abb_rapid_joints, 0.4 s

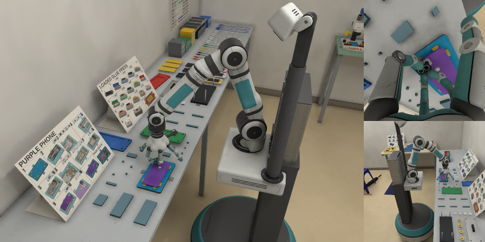R joints -20 13 125 0 42 -67, 452 143 37, 0 0 -100, 4 100 0, 17, tips 0 -17 133, 101 -33 138, 9 13 133, -9 13 133, -101 -33 138. Torso joints 521. Base. Camera 33 1184 1033, 23 -79 -57, -96 -29 1
MoveAbsJ [-20.1,13.0,125.1,-0.3,41.9,-67.3], vmax, fine, tool0;
g_MoveTo 16.6;
Set_thumb [0.0,-17.2,133.5];
Set_index [101.0,-33.2,138.2];
Set_middle [8.5,13.1,133.1];
Set_ring [-9.2,13.1,133.1];
Set_little [-101.4,-33.2,138.0];
Set_torso [521.3];
Set_base [0.0,0.0,0.0];

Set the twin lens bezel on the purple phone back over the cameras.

MoveAbsJ [-20.2,14.1,125.4,-0.4,40.5,-66.6], vmax, fine, tool0;
g_MoveTo 1.6;
Set_thumb [0.0,-13.5,131.7];
Set_index [101.8,-33.2,137.8];
Set_middle [8.6,10.6,132.1];
Set_ring [-9.2,10.6,132.0];
Set_little [-101.6,-33.2,137.7];
